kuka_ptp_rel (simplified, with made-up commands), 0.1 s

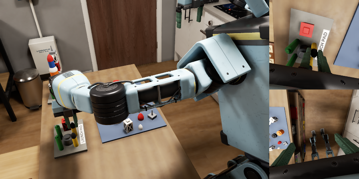R joints 121 8 -67 87 100 -114 83, 432 2 344, 0 0 -100, 0 -100 0, 110. L joints -33 95 39 82 94 -76 -21, 388 645 76, 0 1 -100, -27 -96 -1, 18. Torso joints 459. Base. Camera -395 772 768, 71 -39 -58, -52 -85 -6

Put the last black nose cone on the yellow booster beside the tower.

L: GRIP(28.8)
